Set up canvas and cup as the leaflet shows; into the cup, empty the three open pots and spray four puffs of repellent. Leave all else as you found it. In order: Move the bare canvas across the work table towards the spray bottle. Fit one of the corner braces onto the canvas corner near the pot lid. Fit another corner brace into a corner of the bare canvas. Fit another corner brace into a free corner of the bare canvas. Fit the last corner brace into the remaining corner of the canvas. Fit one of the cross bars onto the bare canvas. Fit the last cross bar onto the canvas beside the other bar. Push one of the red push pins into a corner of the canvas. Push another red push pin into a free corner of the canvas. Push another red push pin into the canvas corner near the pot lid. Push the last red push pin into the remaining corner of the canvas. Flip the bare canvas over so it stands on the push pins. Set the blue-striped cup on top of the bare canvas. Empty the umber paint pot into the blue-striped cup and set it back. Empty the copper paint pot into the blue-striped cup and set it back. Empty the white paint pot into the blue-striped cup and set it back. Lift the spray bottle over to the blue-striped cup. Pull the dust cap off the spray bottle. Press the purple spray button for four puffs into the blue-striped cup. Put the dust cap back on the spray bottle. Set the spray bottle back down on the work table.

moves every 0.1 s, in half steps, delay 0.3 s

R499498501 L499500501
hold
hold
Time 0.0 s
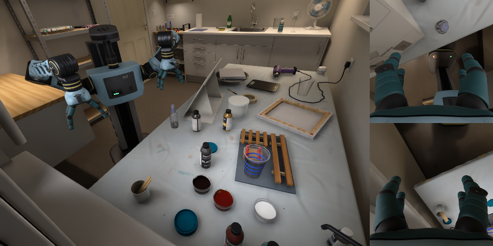C535 R393594404500600500583500556112t519434631i519566631m481566631r481434631e333557447 L476590478500600500417500444112t519566631i519434631m481434631r481566631e478550553

R500500503 L500498503
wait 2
R499496501 L499496501
R499488501e503490500 L499488501e500490497
R499476501e503478500 L499476501e500478497
R500460503e501462499 L500462503e501462499
R499448504e504452499 L499448504e500452497
R499436504e506446500 L500436503e499446496
R499434501e507444502 L499434501e497444494
R499436501e507444502 L499436501e497444494
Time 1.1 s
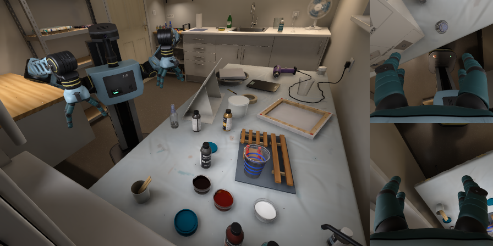C535 R393590404500600500583500556112t519434631i519566631m481566631r481434631e333554447 L476587477500600500417500444112t519566631i519434631m481434631r481566631e478547553

R499444501e504446499 L499444501e500446497
R500442503e504446499 L500444503e500446497
R500446503e503446497 L500446503e500446497
R500444503e504446499 L500444503e500446497
R500446503e503446500 L499446501e500446497
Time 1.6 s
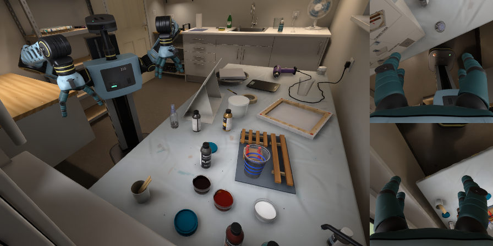C535 R393577404500600500583500556112t519434631i519566631m481566631r481434631e333540448 L476573478500600500417500444112t519566631i519434631m481434631r481566631e478533552

R499444501e503446500 L499444501e500446497
R499444501e503446500 L499446501e500446497
R497442503e504446499 L499444501e500446497
R499446504e501448499 L500446503e500446497
R500444503e504448499 L500444503e500446497
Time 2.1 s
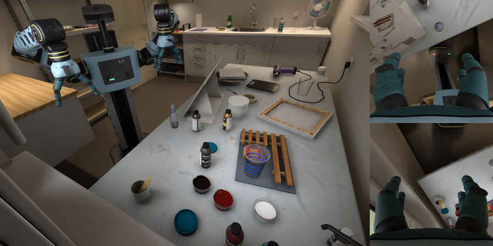C535 R393566404500600500583500556112t519434631i519566631m481566631r481434631e333531448 L476563478500600500417500444112t519566631i519434631m481434631r481566631e478524552

R500446503e504448499 L500446503e500446497
R499446501e504448499 L499446501e500446497
R499450501e501448499 L499450501e501448499
R499460501e497452497 L497460503e504452499
R500474503e500468497 L499474504e504468499
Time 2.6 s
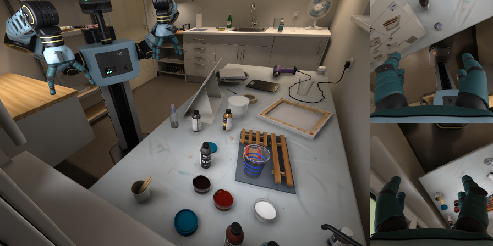C535 R393554404500600500583500556112t519434631i519566631m481566631r481434631e333517448 L476550478500600500417500444112t519566631i519434631m481434631r481566631e478511553

hold
L500496503
hold
hold
R497498503
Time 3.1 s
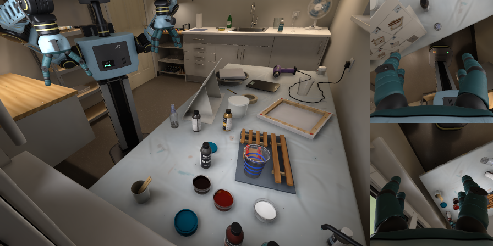C535 R393548404500600500583500556112t519434631i519566631m481566631r481434631e333511447 L476544478500600500417500444112t519566631i519434631m481434631r481566631e478504553

hold
hold
B504503501
B511507502
B520513503
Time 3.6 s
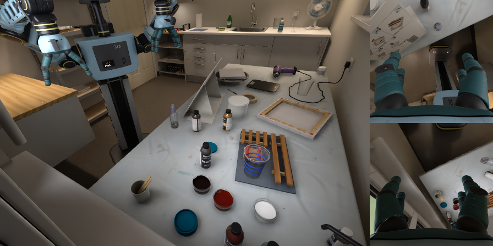C535 R393548404500600500583500556112t519434631i519566631m481566631r481434631e333511447 L476544478500600500417500444112t519566631i519434631m481434631r481566631e478504553

R508500500 B529519505
B537524506
B543528508
B548531508
B552534509
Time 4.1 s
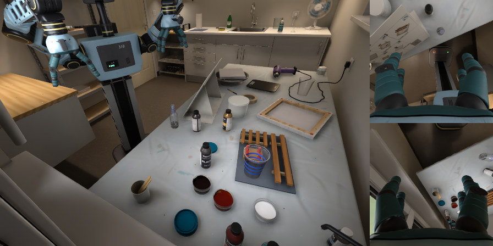C535 R404548400500600500582500557112t519434631i519566631m481566631r481434631e342511444 L486544475500600500418500443112t519566631i519434631m481434631r481566631e486504550

B555536509
B557538510
B558538510
B557538510
B555536510
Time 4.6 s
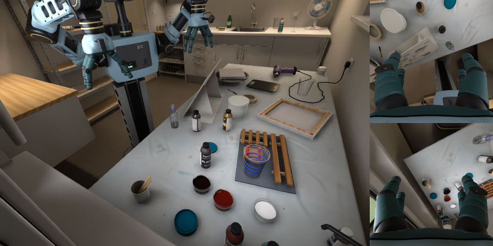C535 R438548389500600500580500560112t519434631i519566631m481566631r481434631e372511431 L517544466500600500420500440112t519566631i519434631m481434631r481566631e514504542

B552534509
B547531509
B541527507
B534522506
B527517505
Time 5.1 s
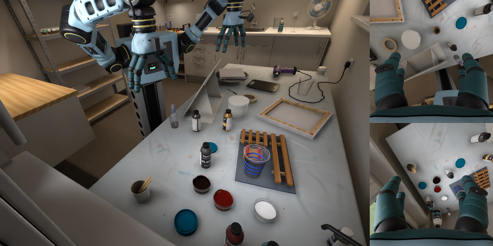C535 R476548379500600500578500562112t519434631i519566631m481566631r481434631e408511419 L552544459500600500422500438112t519566631i519434631m481434631r481566631e546504535

B519513504
B511507502
hold
hold
hold
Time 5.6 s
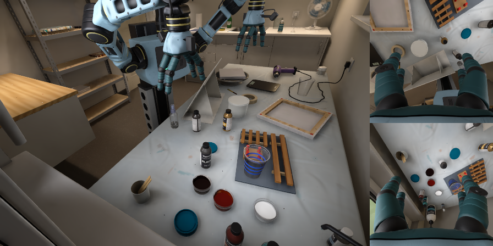C535 R495548374500600500577500564112t519434631i519566631m481566631r481434631e429511412 L570544455500600500423500436112t519566631i519434631m481434631r481566631e564504531

hold
hold
hold
hold
hold
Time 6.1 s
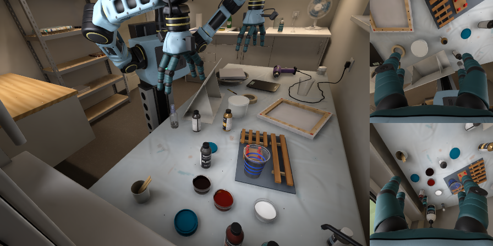C535 R494547374500600500577500564112t519434631i519566631m481566631r481434631e430511411 L570544455500600500423500436112t519566631i519434631m481434631r481566631e565504530

hold
hold
hold
L510514513500508500500t500494500i500506500m500506500r500494500
L521530524500516500500t500488500i500512500m500512500r500488500
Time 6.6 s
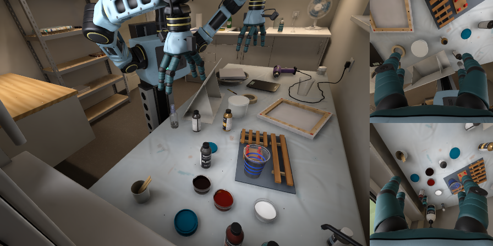C535 R495547374500600500577500564112t519434631i519566631m481566631r481434631e430511411 L570544455500600500423500436112t519566631i519434631m481434631r481566631e565504530

L539556543500528500500t500488500i500512500m500512500r500488500
L553574554500538500500t500489500i500511500m500511500r500489500
L564586560500544500500t500489500i500511500m500511500r500489500
L567590557500546500500t500489500i500511500m500511500r500489500
L567586552500548500500t500489500i500511500m500511500r500489500
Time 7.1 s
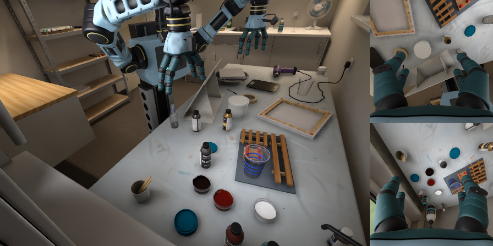C535 R495548374500600500577500564112t519434631i519566631m481566631r481434631e430511411 L574550459500600500417500444093t519554631i519445631m481445631r481555631e568506534

L565582543500548500500t500489500i500511500m500511500r500489500
L565580538500548500500t500490500i500511500m500511500r500489500
L566580533501546499500t500495500i500507500m500507500r500493500
L568580529500546497500t500481496i500529494m500529494r500471494e527560519
L568578529499546499500t500495499i500508499m500508499r500492499e524560516
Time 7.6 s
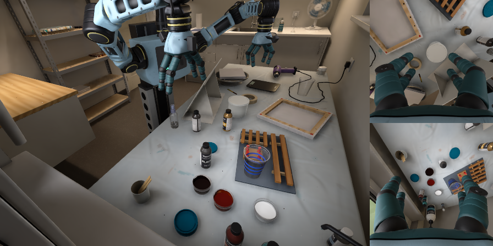C535 R495548374500600500577500564112t519434631i519566631m481566631r481434631e430511411 L588568470499600500403499475063t519538631i519459631m481459631r481541631e577518545

L568580529499546499500t500481495i500529491m500529491r500471491
L568578529500546500500t500508502i500489502m500489502r500511502
L568578529500548497500i500488502m500488502r500512502
L566578528500548497500e514546503
L566580528499548499500
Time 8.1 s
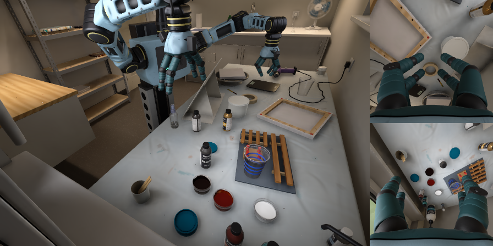C535 R495548374500600500577500564112t519434631i519566631m481566631r481434631e430511411 L603584475500600500400500508022t519521629i519483628m481483628r481517628e582530549

L568580529500546500500t500502500
L566582531500546500500
L562582529500546497500
L555588533499548499500
L546594536499548499500
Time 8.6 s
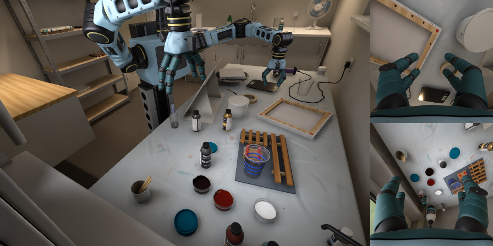C535 R495547374500600500577500564112t519434631i519566631m481566631r481434631e430511411 L617601481499600500409499541049t519533631i519467631m481467631r481533631e585539551

L538594539499544499500
L526586536500538497500e501524499
L518568530500528497500
L510548521499520499500
L504528513
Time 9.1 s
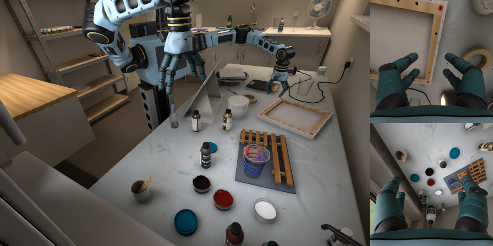C535 R495547374500600500577500564112t519434631i519566631m481566631r481434631e430511411 L628620488499600500427499568050t519533631i519467631m481467631r481533631e586546550

hold
hold
hold
hold
hold
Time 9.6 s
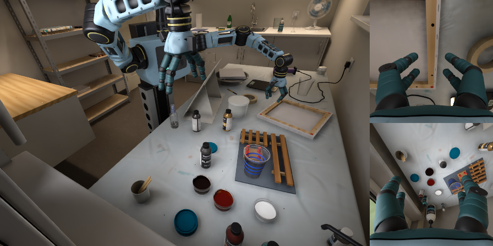C535 R495547374500600500577500564112t519434631i519566631m481566631r481434631e430511411 L630629491500600500435500576050t519533631i519467631m481467631r481533631e587549550

hold
L496496501
hold
L496496501
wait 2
L500528503
L500558506e504530484
L501574507
L500566506
L501550504
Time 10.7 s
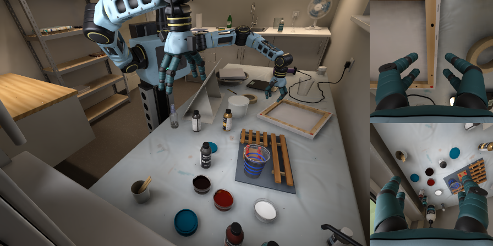C535 R495547374500600500577500564112t519434631i519566631m481566631r481434631e430511411 L630629491500600499435500576050t519533631i519467631m481467631r481533631e586549550

L497536503
L499526501
L497516500
L497508500
hold
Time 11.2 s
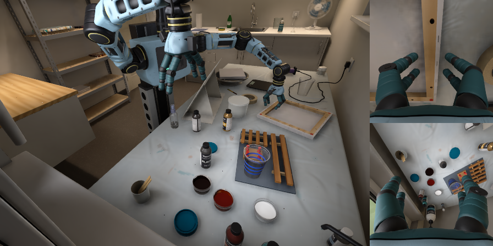C535 R495547374500600500577500564112t519434631i519566631m481566631r481434631e431511412 L631642492500600500435500576050t519533631i519467631m481467631r481533631e587555547

L499500501
hold
hold
hold
Lt500495500i500505500m500505500r500495500
hold
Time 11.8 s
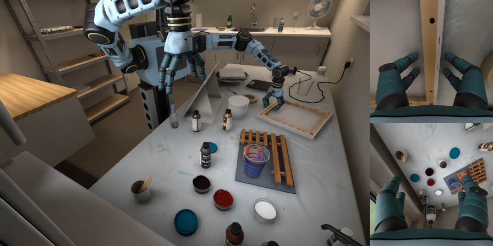C535 R495547374500600500577500564112t519434631i519566631m481566631r481434631e431511412 L631645492500600499435500576050t519533631i519467631m481467631r481533631e587556546

Lt500495500i500505500r500495500
Lt500494500i500505500m500505500r500495500
Lt500494500i500505500m500505500r500495500
Lt500494500i500505500m500505500r500495500
Lt500494500i500505500m500505500r500495500
Lt500499500i500505500m500505500r500495500
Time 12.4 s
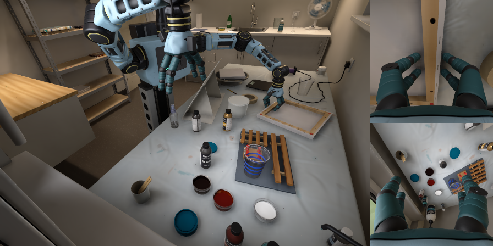C535 R495548374500600500577500564112t519434631i519566631m481566631r481434631e431511412 L631645492500600499435500576036t519525631i519473631m481472631r481527631e587556546

Li500505500m500505500r500495500
Li500505500m500505500r500495500
Li500502500m500505500r500499500
Li500500499m500505500
Lt500498499i500502499m500501499r500498499
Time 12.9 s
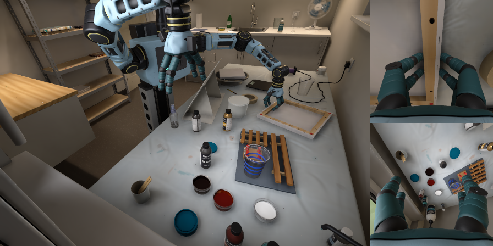C535 R495547374500600500577500564112t519434631i519566631m481566631r481434631e431511412 L631645492500600499435500576028t519523632i519479631m481477631r481522631e587556546

Lt500483494i500524490m500523490r500474489
Lt500469484i500543473m500542473r500455472
Lt500461475i500552455m500551455r500447454
Lt500463476m500551456r500448455
hold
Lt500464477
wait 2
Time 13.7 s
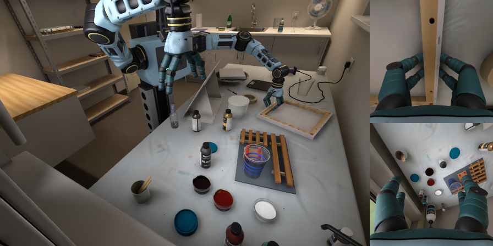C535 R495547374500600500577500564112t519434631i519566631m481566631r481434631e431511412 L631645492500600499435501576021t519519630i519481630m481481630r481519631e587556546

L494488500
L490474498
L486450497
L483426494
L485402493
L486388494
L489378497t500466479i500552454m500552454r500450457e495460521
L492374497
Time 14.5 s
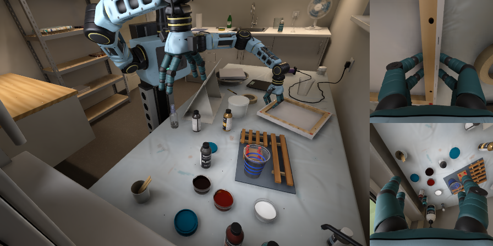C535 R495548374500600500577500564112t519434631i519566631m481566631r481434631e431511412 L629639492500600500435500576021t519518629i519481631m481481631r481518630e587554549

L493374498
L494376497
L497388500
L497400500
L497422500
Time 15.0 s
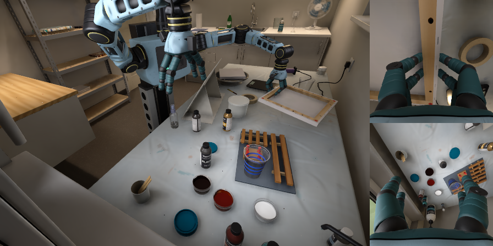C535 R495547374500600500577500564112t519434631i519566631m481566631r481434631e430511411 L627615491499600500435500576021t519518629i519480631m481480631r481518630e586546554

L497442500
L497466500
hold
hold
hold
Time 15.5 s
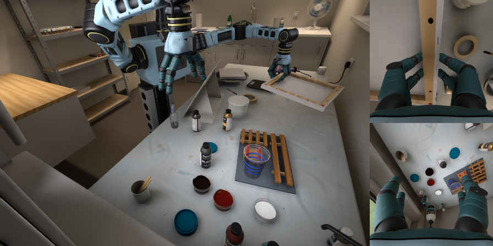C535 R495547374500600500577500564112t519434631i519566631m481566631r481434631e430511411 L627597491499600500435499576021t519518629i519480631m481480631r481518630e585542555

L487482490499502499500
L475466480497506497500t500466480i500552453m500552453r500451458
L457442464497512497500
L443426453497516497500e499468476
L431418441499520499500e498462466
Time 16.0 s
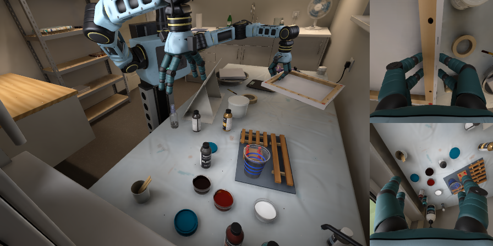C535 R495547374500600500577500564112t519434631i519566631m481566631r481434631e430511411 L626594490499600500436499576021t519518629i519480631m481480631r481518630e585542555

L426420435499520499500e498460458
L420432430499522499500e496464453
L417444427499522499500
L412458424499522499500
L409466421497522500500
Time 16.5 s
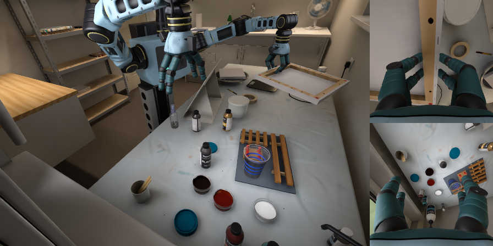C535 R495547374500600500577500564112t519434631i519566631m481566631r481434631e430511411 L614580479500600500445500584021t519518629i519480631m481480631r481518630e584536550

L406476418497522500500
L406478418496522499500t500467481i500552452e488474433
L406480418496522499500e484474429
L406480418496522499500e480474425
L406480418497522500500e476478421
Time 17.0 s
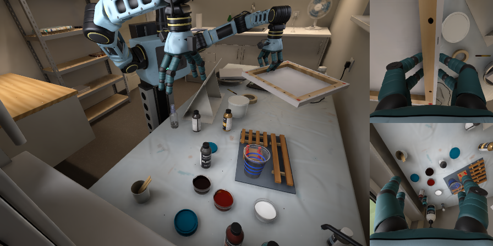C535 R495548374500600500577500564112t519434631i519566631m481566631r481434631e430511412 L596572463500600501459499591021t519518629i519480631m481480631r481518630e583530539

L408482420497520500500e473482420
L417482427497518500500e471486425
L427484437497516500500e471490433
L444486451497514500500e475492449
L459490467e481496463
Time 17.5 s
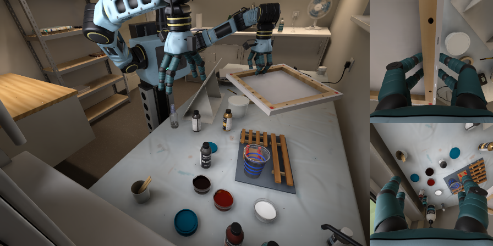C535 R495548374500600500577500564112t519434631i519566631m481566631r481434631e430511412 L577569446501600501474499596021t519518629i519480631m481480631r481518630e579525523

L476494481496506499500e489498480
L489496494t500467482i500552451m500552452e496500493
Le500500497
L500496503496500501500
L500498503
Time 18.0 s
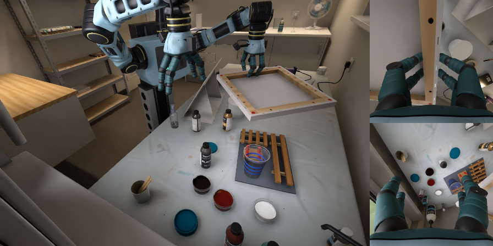C535 R495548374500600500577500564112t519434631i519566631m481566631r481434631e430511412 L567567437501600501482499598021t519518629i519480631m481480631r481518630e573523513

hold
B499498500
B495492500
B489482500
B482472500
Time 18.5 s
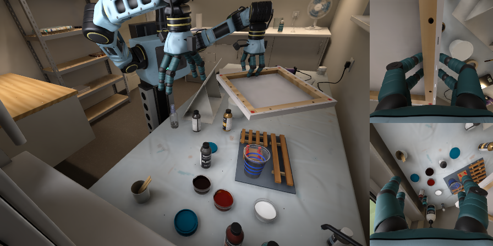C535 R495548374500600500577500564112t519434631i519566631m481566631r481434631e430511411 L567567437500600500482500598021t519518629i519481631m481480631r481518630e574523513

B476463499
B472456499
Li500552450r500450459 B468450499
B465445499
B463442499
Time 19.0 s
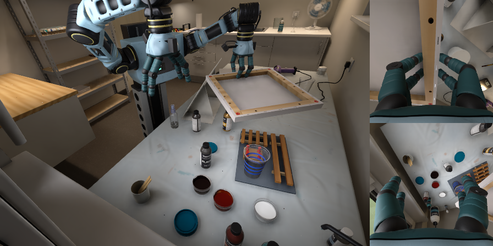C535 R480547372500600500577500564112t519434631i519566631m481566631r481434631e417511410 L553567435500600500482500598021t519518629i519481631m481480631r481518630e561523511

B462440499
B462440499
B463442499
B466446499
B469450499
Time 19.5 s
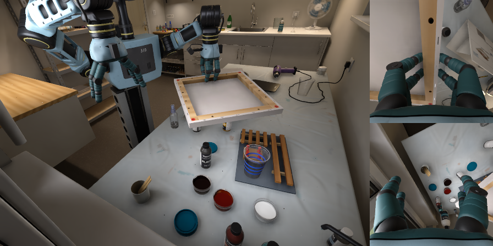C535 R445548368500600500577500564112t519434631i519566631m481566631r481434631e385511406 L518567431500600500482500598021t519518629i519481631m481480631r481518630e528523507

B473457499
B477464499
B483473499
B489482500
B495492500
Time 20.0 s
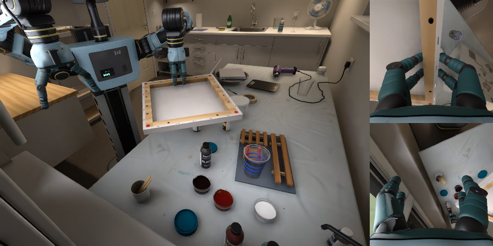C535 R412548363500600500577500563112t519434631i519566631m481566631r481434631e349511402 L485567426500600500482500598021t519518629i519481631m481480631r481518630e493523502

Lt500468483i500552449m500552451
hold
hold
hold
hold
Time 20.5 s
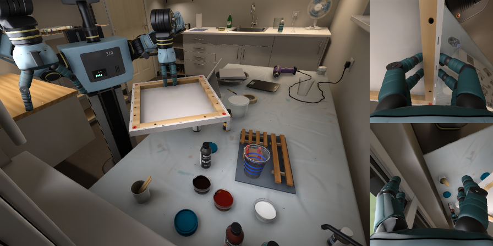C535 R407548362500600500577500563112t519434631i519566631m481566631r481434631e343511401 L480567425500600500483500598021t519518629i519481631m481480631r481518630e487524501

hold
hold
hold
L489500503497492500500
L475502500497484500500
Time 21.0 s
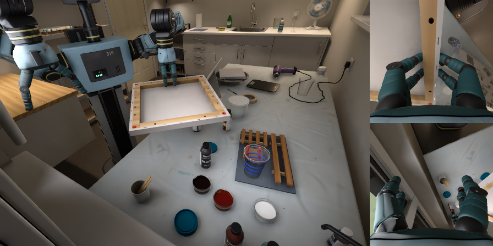C535 R407548363500600500577500563112t519434631i519566631m481566631r481434631e343511401 L480567425500600500483500598021t519518629i519481631m481480631r481518630e487523501

L456506498497472500500
L442512495497464500500
L429520493497456500500
L419528492497454500500
L411540492497454500500t500468484i500551448r500451460e481494471
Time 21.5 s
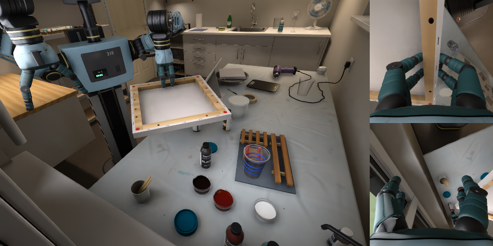C535 R407548363500600500577500563112t519434631i519566631m481566631r481434631e343511401 L476568425500600500473500596021t518518629i519481631m481480631r481518630e487523500

L403550492497454500500e478496466
L397558492497454500500e472496460
L393562490497454500500e468500456
L395566490497454500500e465502453
L398566490497456500500e462506450
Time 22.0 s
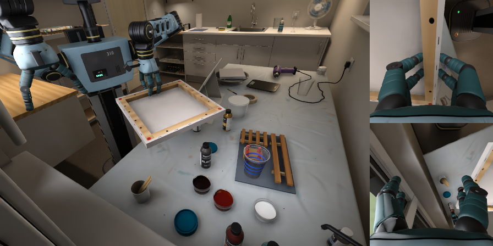C535 R407548363500600500577500563112t519434631i519566631m481566631r481434631e343511401 L458576423500600500443500582021t518519630i519481631m481481631r481518630e484522496

L411562492497458500500e464506454
L424556493497464500500
L443544496497472500500
L460530500497480500500
L479516501
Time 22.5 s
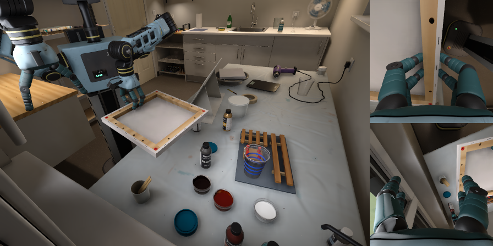C535 R407548362500600500577500563112t519434631i519566631m481566631r481434631e343511401 L438590420500600501420500560021t518519630i519481631m481481631r481518630e476522487

L490506501
hold
hold
hold
hold
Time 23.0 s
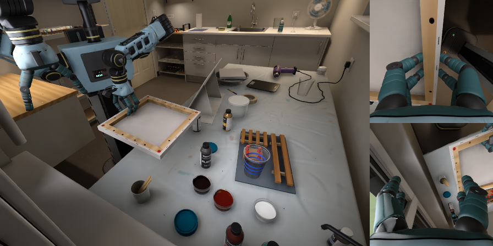C535 R407548362500600500577500563112t519434631i519566631m481566631r481434631e343511401 L431595420499600500414499551021t518519630i519481631m481481631r481518630e473524482

L501498504499500496500
L501508504
L500526506
L500552508
L501580510i500551448m500551450
L501600513e503538483
L501612513e500542480
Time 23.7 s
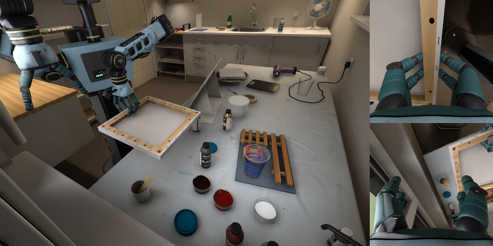C535 R407548363500600500577500563112t519434631i519566631m481566631r481434631e343511401 L431598420500600500414500551021t518519630i519481631m481481631r481518630e473525482

L500614514e497546477
L500614514e497552477
L500612514e495554477
L501606513e495554480
L501594510e490546481
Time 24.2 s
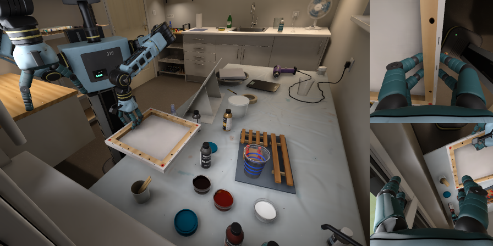C535 R407548362500600500577500563112t519434631i519566631m481566631r481434631e343511401 L431617421500600500414500551021t518519630i519481631m481481631r481518630e473532478

L501576507e490540484
L500556506e490532487
L500536503e492520491
L500524503e494514494
L500514503e494510494
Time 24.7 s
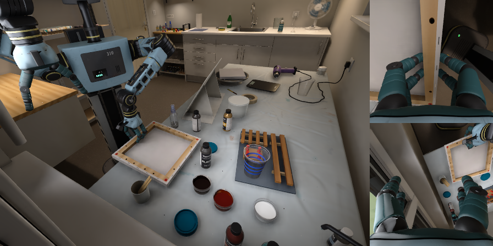C535 R407548362500600500577500563112t519434631i519566631m481566631r481434631e343511401 L431639423500600500414500551021t518519630i519481631m481481631r481518630e472543474

L500508503e497506497
Le499504499
hold
hold
hold
